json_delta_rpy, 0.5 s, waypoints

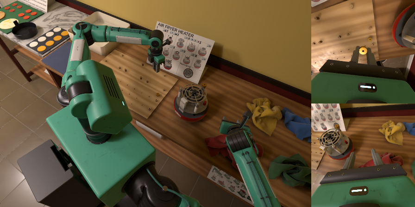R 567 -215 1102, 69 42 -59, 52 -85 0, 52. L 566 300 1057, 1 0 -100, -16 -99 0, 23. Base. Camera -10 -323 1887, 40 43 -81, 74 -67 1

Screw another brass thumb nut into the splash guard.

{"right": {"position": {"x": -0.1, "y": -0.4, "z": -0.6}}, "left": {"position": {"x": 14.4, "y": -128.9, "z": 18.5}, "rotation": {"roll": -0.1, "pitch": 0.1, "yaw": 18.7}, "grip": 0.01}, "base": {"forward": 0.0, "left": 0.2, "turn_left": 0.0}}
